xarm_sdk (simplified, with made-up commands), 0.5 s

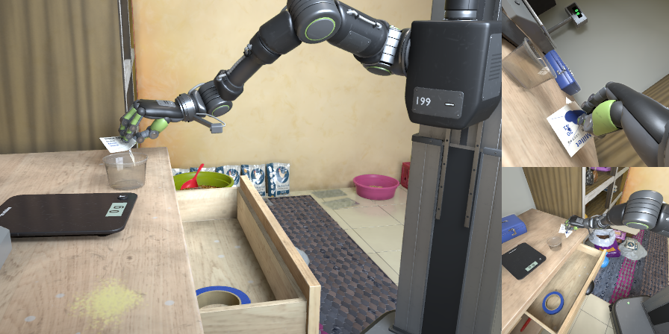R 553 -486 221, 52 -39 -76, 77 -17 62, 1, tips 17 44 111, 24 60 112, 6 62 113, -11 59 112, -28 60 99. Camera 1150 438 473, -70 -66 -28, -69 73 0
arm.set_servo_cartesian([552.8, -485.9, 221.5, 141.0, 12.1, 68.0])
arm.set_gripper_position(6)
arm.move_thumb(17.0, 44.1, 110.7)
arm.move_index(24.2, 60.2, 111.9)
arm.move_middle(6.3, 61.7, 113.3)
arm.move_ring(-11.3, 59.3, 111.5)
arm.move_little(-27.9, 59.7, 99.2)

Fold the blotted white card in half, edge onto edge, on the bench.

arm.set_servo_cartesian([538.5, -477.5, 212.2, 132.2, 13.3, 66.0])
arm.set_gripper_position(0)
arm.move_thumb(18.3, 50.4, 108.2)
arm.move_index(23.9, 55.4, 110.5)
arm.move_middle(6.3, 61.6, 113.3)
arm.move_ring(-11.3, 58.4, 111.5)
arm.move_little(-27.8, 59.6, 99.4)
